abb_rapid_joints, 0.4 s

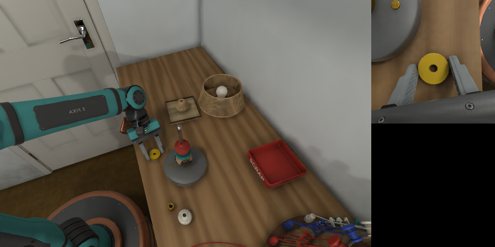R joints -47 -11 129 -26 76 -56, 400 228 816, 18 -43 -88, -92 -39 0, 47. Camera 518 -183 1441, 2 65 -76, 99 -12 -7
MoveAbsJ [-47.4,-10.8,128.8,-26.2,75.8,-56.1], vmax, fine, tool0;
g_MoveTo 47.3;

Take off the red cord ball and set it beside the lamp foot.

MoveAbsJ [-47.5,-10.9,128.5,-26.1,76.2,-56.3], vmax, fine, tool0;
g_MoveTo 68.0;
